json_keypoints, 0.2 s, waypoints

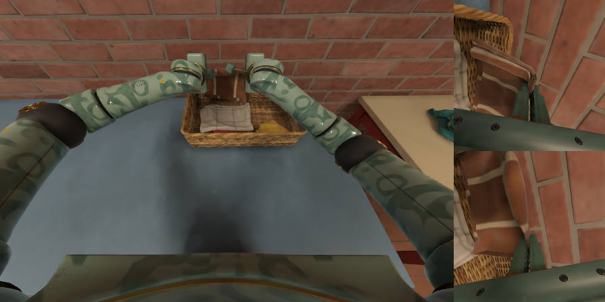R 729 -70 196, 90 16 -40, 41 1 91, 4. L 727 81 197, 91 -12 -40, 41 1 91, 5. Base. Head 0 56. Camera 162 0 500, 56 0 -83, 0 -100 0
{"right": {"points": [620.4, -88.4, 244.1, 723.7, -69.7, 184.8, 733.5, -69.4, 206.8]}, "left": {"points": [617.6, 95.1, 245.0, 731.6, 80.7, 208.1, 721.5, 80.5, 185.4]}, "base": [0.0, 0.0, 0.000], "head": [0.001, 0.978]}

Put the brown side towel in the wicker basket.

{"right": {"points": [623.6, -88.7, 231.3, 729.5, -69.6, 177.1, 737.0, -69.5, 195.6]}, "left": {"points": [619.6, 94.4, 232.7, 733.8, 79.9, 196.7, 724.3, 79.7, 174.7]}, "base": [-0.4, 0.2, 0.000]}
